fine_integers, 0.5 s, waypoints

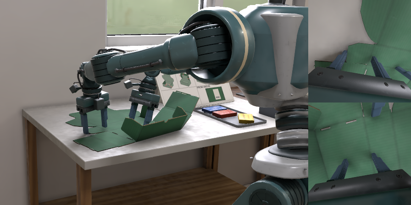R 551 2 17, -1 31 -95, 100 2 0, 70. L 611 152 18, 3 -12 -99, 1 -99 12, 72. Base. Camera -579 1004 465, 70 -67 -23, -69 -73 3
55062,155,1716,-20269,-20752,-3191,6960,61089,15242,1810,30236,247,438,7152,0,0,0

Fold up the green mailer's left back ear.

55012,208,601,-20273,-20729,-3146,6976,60999,15089,4379,26410,524,1506,6981,-2,-14,-4
